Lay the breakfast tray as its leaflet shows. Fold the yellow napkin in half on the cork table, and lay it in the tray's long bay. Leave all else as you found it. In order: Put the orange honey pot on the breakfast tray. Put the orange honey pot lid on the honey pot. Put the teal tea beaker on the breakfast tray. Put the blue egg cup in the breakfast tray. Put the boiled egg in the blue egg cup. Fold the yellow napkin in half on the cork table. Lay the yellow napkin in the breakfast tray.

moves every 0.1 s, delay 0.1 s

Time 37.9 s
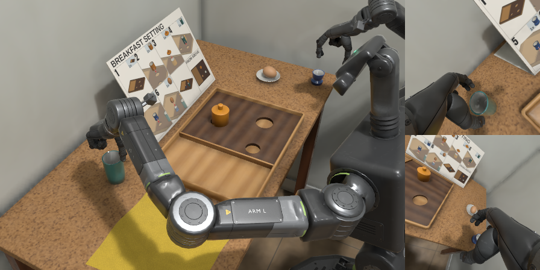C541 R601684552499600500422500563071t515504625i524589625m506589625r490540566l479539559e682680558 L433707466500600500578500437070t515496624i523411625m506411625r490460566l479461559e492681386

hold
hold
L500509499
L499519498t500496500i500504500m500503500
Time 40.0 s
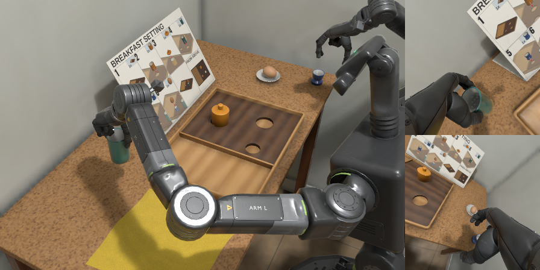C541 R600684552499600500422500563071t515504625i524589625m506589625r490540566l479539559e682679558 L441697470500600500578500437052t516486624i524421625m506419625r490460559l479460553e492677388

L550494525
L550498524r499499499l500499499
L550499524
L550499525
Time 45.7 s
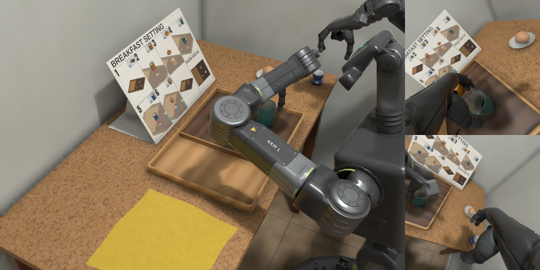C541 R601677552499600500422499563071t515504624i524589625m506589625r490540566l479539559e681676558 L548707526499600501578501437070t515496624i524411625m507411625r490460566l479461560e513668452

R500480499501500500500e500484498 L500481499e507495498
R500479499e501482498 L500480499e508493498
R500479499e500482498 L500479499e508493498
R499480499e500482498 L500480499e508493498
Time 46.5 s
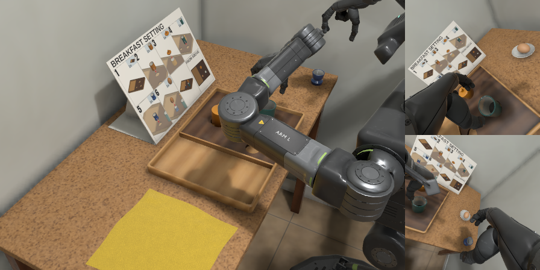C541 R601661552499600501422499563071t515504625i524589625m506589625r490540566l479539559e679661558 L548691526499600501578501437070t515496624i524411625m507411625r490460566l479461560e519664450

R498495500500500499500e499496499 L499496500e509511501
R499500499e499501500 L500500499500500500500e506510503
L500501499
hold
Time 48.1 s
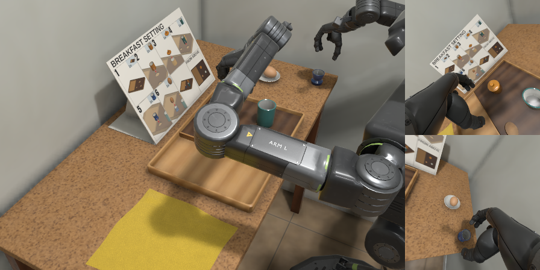C541 R603695577500600499447501585058t515510625i524583625m506583625r490540566l478539560e693663550 L519676503500600500578500437071t515496624i524411625m507411625r490460566l479461560e504651422

R503541528501512501500 L463480469
R503538524501510501500 L463481469
R502531517501508500500 L464482470
R500523510501505500500 L468484474
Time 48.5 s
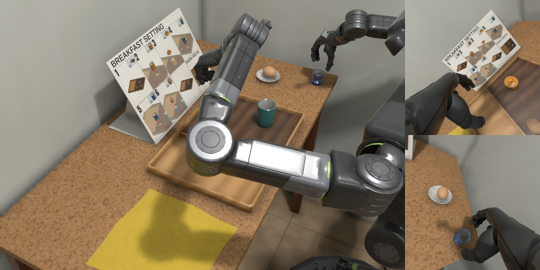C541 R604712588500600499461501592058t515510625i524583625m506583625r490540566l478539560e692665551 L504668491500600500578500437071t515496624i524411625m507411625r490460566l479461560e500649407

R500512504 L474486478
L482490484
R501499499 L491494491
R500499499500501500500
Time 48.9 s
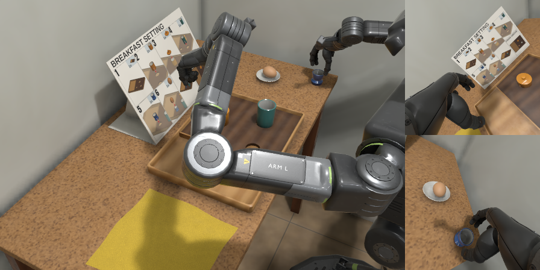C541 R604717590500600500464500593058t515510625i524583625m506583625r490540566l478539560e691667551 L494664484500600500578500437071t515496624i524411625m507411625r490460566l479461560e499649398

hold
hold
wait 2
R500497498
R500497498
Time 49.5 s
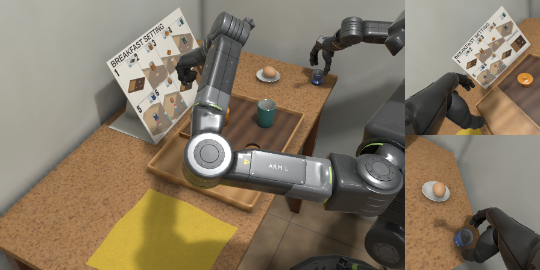C541 R604717590500600500464500593058t515510625i524583625m506583625r490540566l478539560e691667551 L494664484500600500578500437071t515496624i524411625m507411625r490460566l479461560e500649397

hold
hold
R500506500 L501499498
R500513501t500503500i500497500m500497500
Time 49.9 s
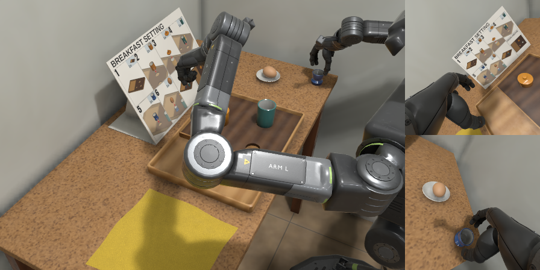C541 R604717590500600500464500593058t515510625i524583625m506583625r490540566l478539560e691667551 L494664484500600500578500437071t515496624i524411625m507411625r490460566l479461560e500649397

R500517500t500505500i500495500m500495500
R501514499t500505500m500495500
R500507498t500504500i500495500m500495500
Rt500504500i500495500m500495500
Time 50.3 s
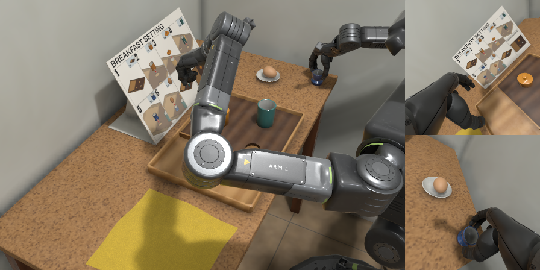C541 R604723591500600499464500593049t515515625i524579625m506578625r490540566l478539560e691668551 L494664484500600500578500437071t515496624i524411625m507411625r490460566l479461560e500649397

Rt500504500i500495500m500495500
Rt500504500i500495500m500495500
Rt500504500i500495500m500495500
Rt500500499i500495500m501500500
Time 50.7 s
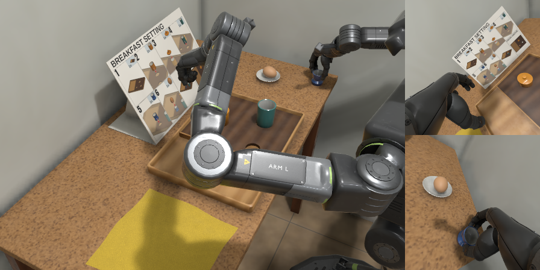C541 R604724591500600500464500593040t515518625i524573626m506573626r490540566l478539560e691668551 L494664484500600500578500437071t515496624i524411625m507411625r490460566l479461560e499649397

Rt500506499i500498499m500497499r500500499l501500499
R500496499t501514498i499496499m500495498r500500497l501500497
R500484499t501517497i499495498m500493497
R500468499i499494499m500493498r500500497l501500497
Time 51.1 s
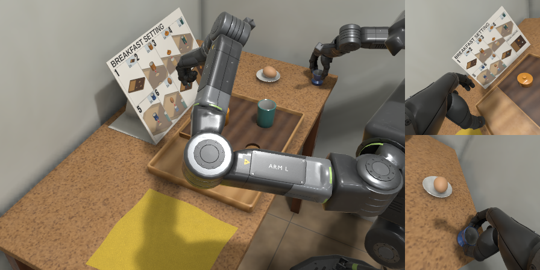C541 R604723591500600500464500593038t515519624i524572625m506572625r490540564l479539558e691668551 L494664484500600500578500437071t515496624i524411625m507411625r490460566l479461560e499649397

R501453499t501515497i499492499m500492498r500500497l501500497
R500446498t501515497m500491498
R495444492t501516497i499491498r500500497l500500498
R489447483t501517497i499491498m499490497r500500497l500500498
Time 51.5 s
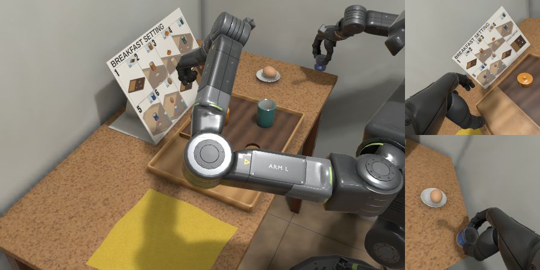C541 R604704590499600500465500594037t515520624i523572626m507572625r491540561l480539555e691666552 L494664483500600500578500437071t515496624i524411625m507411625r490460566l479461560e499649397

R480460471
R473473462r499501498l500501498e469504514
R468486455
R468494453
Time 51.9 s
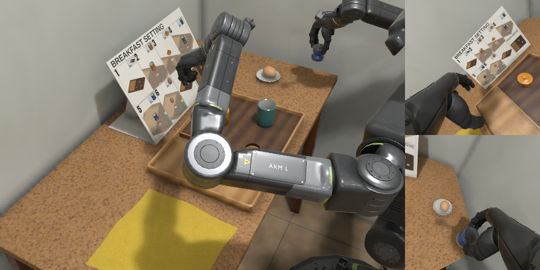C541 R595690579499600500464500593037t515520624i523571625m506571625r490540558l479540552e681667556 L494664484500600500578500437071t515496624i524411625m507411625r490460566l479461560e500649397

R467499452m500491497r500501498l500501499
R466498452e451502511
R466498452e452490509
R467498452r500502499l500501500e453480506
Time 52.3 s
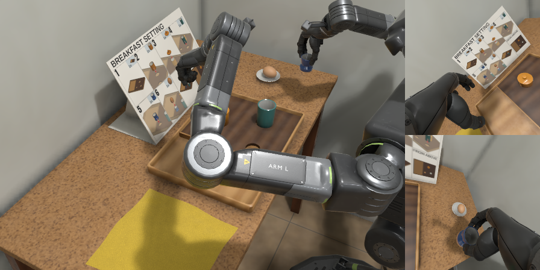C541 R581689559499600500464500593037t515520624i523571625m506571625r490541556l479541551e663669561 L494664484500600500578500437071t515496624i524411625m507411625r490460566l479461560e500649397

R467498452e450475502
R467498452e449472498
R467499453e450468494
R468498453e449465488
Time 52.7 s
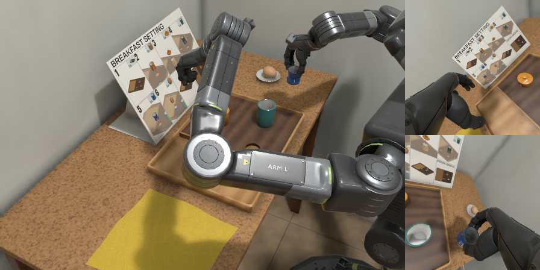C541 R568689540500600500464500593037t515520624i523571625m506571625r490543556l478542551e642660562 L494664483500600500578500437071t515496624i524411625m507411625r490460566l479461560e499649397

R468499453e451463484
R467498453e450462477
R468498454e453459472
R468498453e455459465
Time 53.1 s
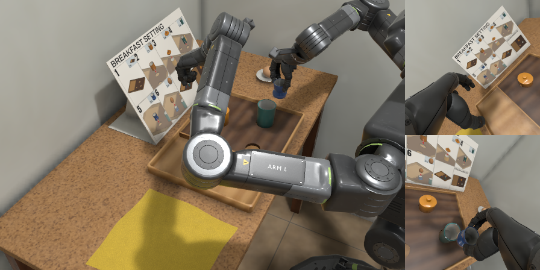C541 R554689521500600500465500594037t515520624i523571625m506571625r490543556l478542551e621645555 L494664483500600500578500437071t515496624i524411625m507411625r490460566l479461560e499649397

R468499453e459459460
R469502454e460471459
R473510460e463490465
R478517468
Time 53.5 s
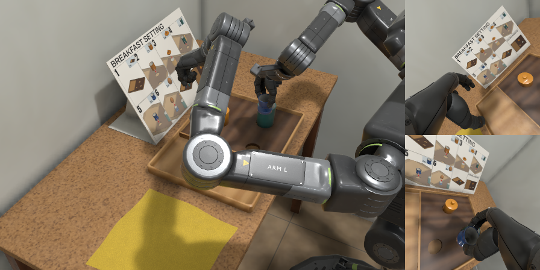C541 R541690502500600500465500594037t515520624i523571625m506571625r490543556l478542551e603629539 L494664483500600500578500437071t515496624i524411625m507411625r490460566l479461560e499649397

R486526479
R492531487
R497535494 L502498501
R500535498
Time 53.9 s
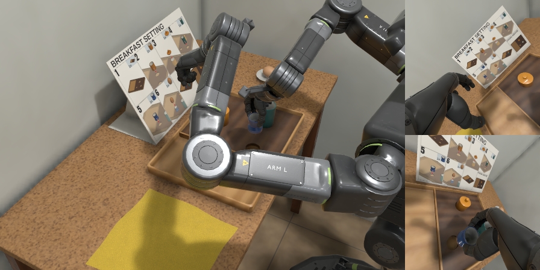C541 R535702494500600500465500594037t515520624i523571625m506571625r490543556l478542551e592634531 L494664483500600500578500437071t515496624i524411625m507411625r490460566l479461560e500649397

R501531500e493516499
R502525500
R502514500
hold
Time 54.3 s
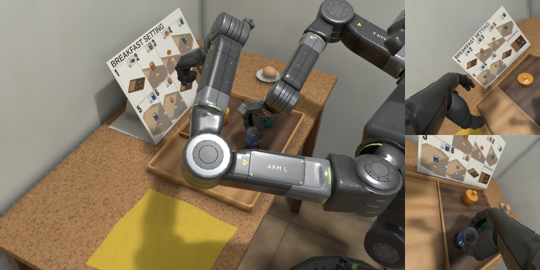C541 R535714494500600500465500593037t515520624i523571625m506571625r490543556l478542551e589641530 L494664483500600500578500437071t515496624i524411625m507411625r490460566l479461560e500649397

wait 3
R501499501
R502499502
R502500502
hold
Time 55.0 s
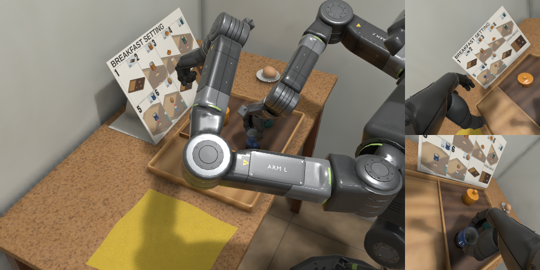C541 R535715494500600500464500593037t515520624i523571625m506571625r490543556l478542551e589642531 L494664483500600500578500437071t515496624i524411625m507411625r490460566l479461560e500649397

hold
hold
R501504500
R501511500
R501514501
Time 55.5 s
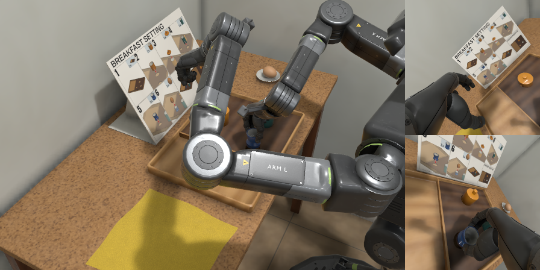C541 R535715494500600500464500593037t515520624i523571625m506571625r490543556l478542551e589642531 L494664483500600500578500437071t515496624i524411625m507411625r490460566l479461560e500649397

R501513501t500514497i500493498m500494498
R501508501t500505500i500498500m500498500
Rt500499500i500501500m500501500
R501499500t500499500i499502500m500501500
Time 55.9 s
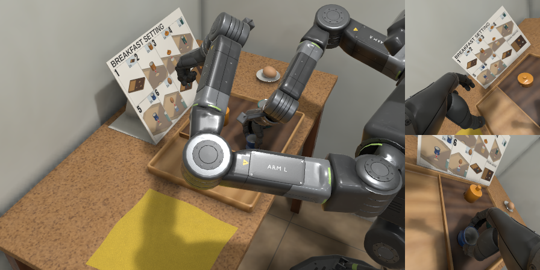C541 R535721494500600500464500593037t515519624i524571625m506572625r490543556l478542551e588646531 L494664483500600500578500437071t515496624i524411625m507411625r490460566l479461560e500649397

Rt500499500i500502500m500502500
Rt500498500i500502500m500502500
Rt500495500i500506500m500506500r500499501l500499501
Rt500492500i500509500m500509500r500499502
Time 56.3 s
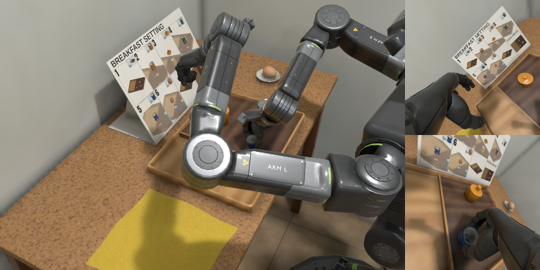C541 R535721494500600500464500593042t515517625i523574625m506574626r490543556l478542551e588646531 L494664483500600500578500437071t515496624i524411625m507411625r490460566l479461560e500649397

Rt500494500i500508500r500498506l501498505
Rr500499504l501499504
Rt501500500r500499507l501498504
Rl501499503
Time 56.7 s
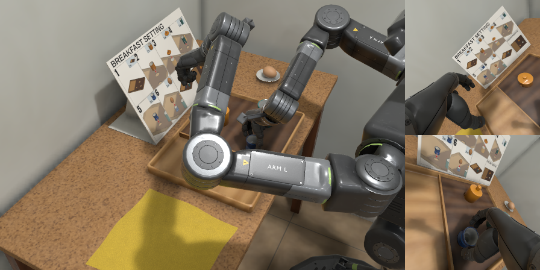C541 R535721494500600500464500593058t514510625i523583626m506583626r490541561l479540555e588646531 L494664483500600500578500437071t515496624i524411625m507411625r490460566l479461560e500649397

Rr500499503
Rr500500502
Rl500500501
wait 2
R501484500501495499500l500501501
